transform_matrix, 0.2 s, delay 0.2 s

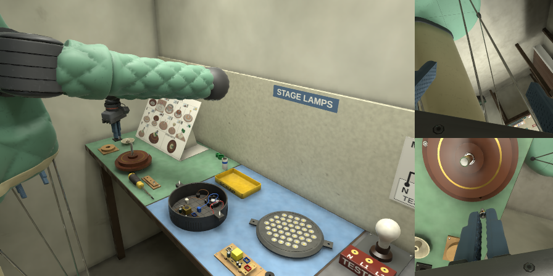R 564 90 154, -1 0 -100, -99 -14 1, 8. L 244 279 -8, -16 -65 -74, 51 -70 50, 110. Base. Camera -295 -895 679, 79 47 -41, 50 -87 -2
right matrix: 0.137 -0.991 -0.009 0.564 -0.991 -0.137 -0.003 0.090 0.001 0.009 -1.000 0.154; gripper: 0.008
left matrix: 0.844 0.510 -0.162 0.244 0.296 -0.697 -0.653 0.279 -0.446 0.503 -0.740 -0.008; gripper: 0.110
base: 0.000 0.000 0.000

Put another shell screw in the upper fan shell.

right matrix: 0.128 -0.992 -0.002 0.569 -0.992 -0.128 0.001 0.108 -0.001 0.002 -1.000 0.083; gripper: 0.007
left matrix: 0.845 0.510 -0.161 0.244 0.297 -0.697 -0.652 0.278 -0.445 0.503 -0.741 -0.008
base: 0.000 0.000 0.001
